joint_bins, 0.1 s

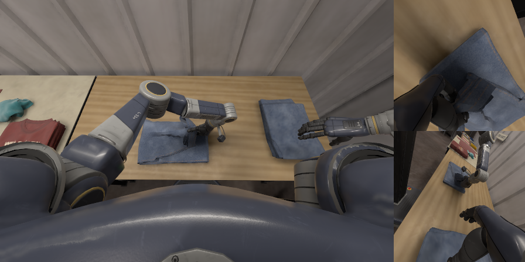R joints 105 93 -108 82 133 -81 -107, 274 -481 1042, 0 0 -100, 27 96 0, 96, tips 15 -12 123, 21 106 124, 4 107 126, -12 107 122, -28 105 102. L joints -20 66 -107 52 73 -96 -11, 371 29 891, 0 95 -31, 0 31 95, 6, tips 16 -25 123, 20 -46 124, 5 -46 124, -12 -47 122, -28 -88 109. Torso joints 699. Base. Head 0 66. Camera 93 -3 1537, 41 0 -91, 0 -100 0

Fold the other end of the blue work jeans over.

128 128 128 128 128 128 128 255 128 128 128 128 128 128 128 128 128 128 128 128 128 128 128 125 128 129 122 128 129 125 0 128 128 128 128 128 128 128 128 128 128 128 128 128 128 128 128 128 128 128 128 128
